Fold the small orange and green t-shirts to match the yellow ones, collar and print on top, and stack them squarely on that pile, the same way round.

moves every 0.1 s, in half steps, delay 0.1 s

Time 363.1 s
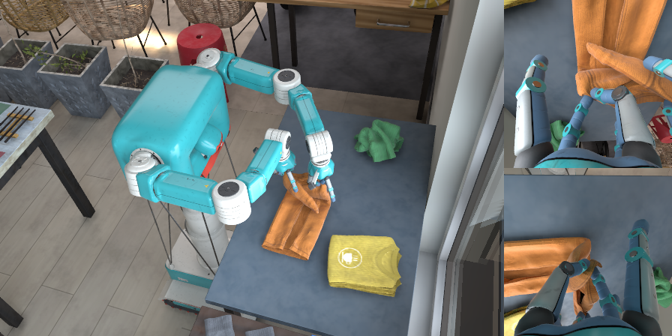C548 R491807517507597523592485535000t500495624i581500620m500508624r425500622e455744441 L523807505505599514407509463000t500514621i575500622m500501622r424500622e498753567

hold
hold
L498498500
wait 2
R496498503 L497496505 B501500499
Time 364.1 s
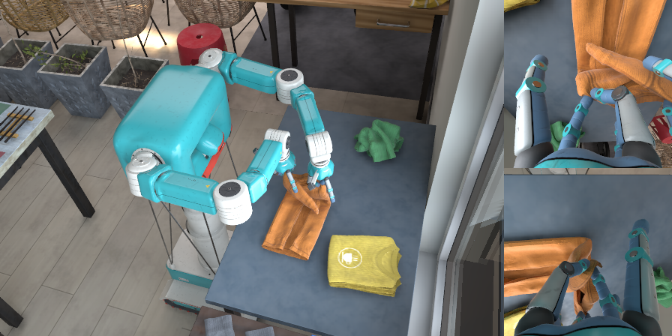C548 R491807516507597523593485534000t500495624i581500620m500508624r425500622e456744441 L522808505505599513407509464000t500514621i575500622m500501622r424500622e500753568

R478496516500498500500 L479498520500496500500 B511499485
R477498520500496500500 L478498526500496502500 B513498485
R476496525500494500500 L480496533500494500500 B514497485
R477498527500494500500 L481496537500494500500 B515497486
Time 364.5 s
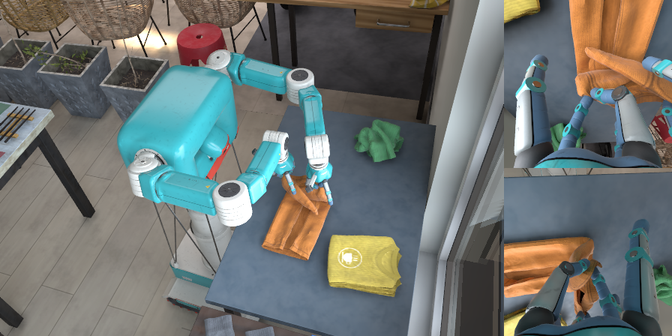C548 R490807515508597522593485532000t500495624i581500620m500508624r425500622e456743439 L521807502505599513406509466000t500514621i575500622m500501622r424500622e509754567

R475498533500492500500 L481498541500492500500 B516496487
R476498535500492500500 L479496542500492502500 B516495489
R478498533500492500500 L480496541501492502500 B515494491
R478496533500492500500 L480498541500492500500 B515493492
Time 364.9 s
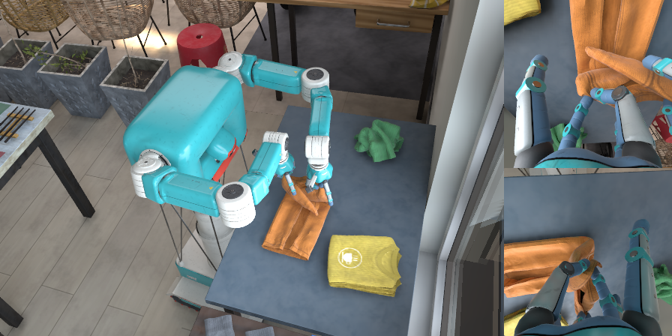C548 R491807514508597522594485532000t500495624i581500620m500508624r425500622e458742437 L521807502505599513406509467000t500514621i575500622m500501622r424500622e522754567

R480496531500492500500 L482498539500492500500 B514493493
R481498527500492500500 L486496536500494500500 B512492496
R483498524500494500500 L488496533500494500500 B511492496
R483496520499496498500 L486496528500494500500 B510491496
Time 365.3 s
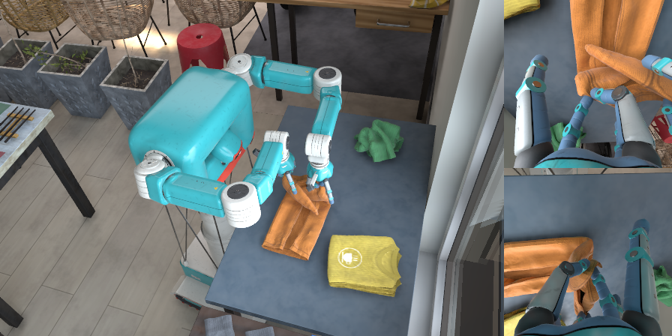C548 R491807515508597522593485533000t500495624i581500620m500508624r425500622e462742437 L522807503505599513407509466000t500514621i575500622m500501622r424500622e532755567

R488496515500496500500 L489498518 B508491498
R493498511 L494498513500498500500 B506490499
R494498508500498500500 L495496510500498500500
hold
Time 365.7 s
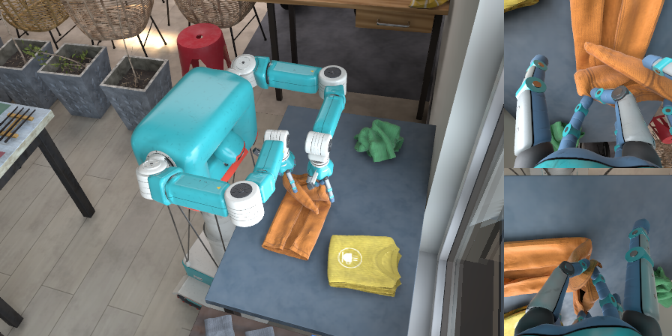C548 R491807516507597523593485535000t500495624i582500620m500508624r425500622e464742437 L522807505505599513407509464000t500514621i575500622m500501622r424500622e536755568

hold
Ri503500498 B500500500
hold
hold
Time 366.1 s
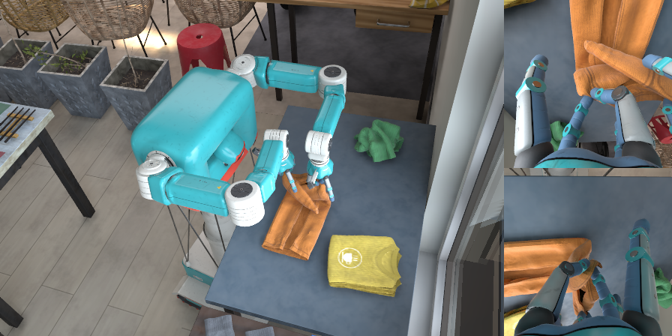C548 R491807517507597523592485535000t500495624i582500620m500508624r425500622e464742438 L522807506504599513407509463000t500514621i575500622m500501622r424500622e536755568

hold
hold
hold
hold
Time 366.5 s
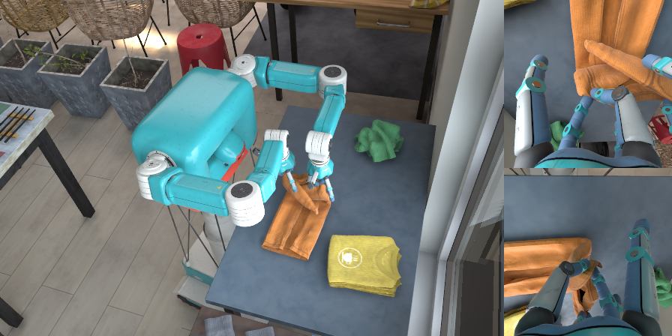C548 R491807517507597523592485535000t500495624i582500620m500508624r425500622e464742438 L522807505504599513407509463000t500514621i575500622m500501622r424500622e536755568

hold
R497498497 L497498497
R494498489 L495498491
R490500484 L490498484
